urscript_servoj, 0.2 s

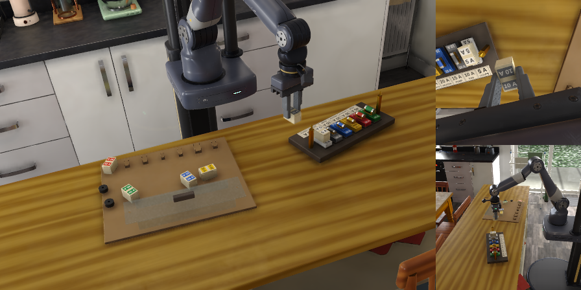R joints -15 40 75 -1 65 -1, 547 125 150, 1 -1 -100, 28 -96 1, 26. Torso joints 548. Base. Camera 1523 -341 823, -79 20 -58, 30 95 -9
servoj([-0.2540, 0.6916, 1.3149, -0.0115, 1.1313, -0.0258])
rq_move(196)
set_torso([0.548])
set_base([0.000, 0.000, 0.0000])

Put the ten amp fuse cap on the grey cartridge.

servoj([-0.3480, 0.7212, 1.2507, -0.0013, 1.1669, 0.0716])
rq_move(255)
set_base([0.000, 0.000, 0.0003])
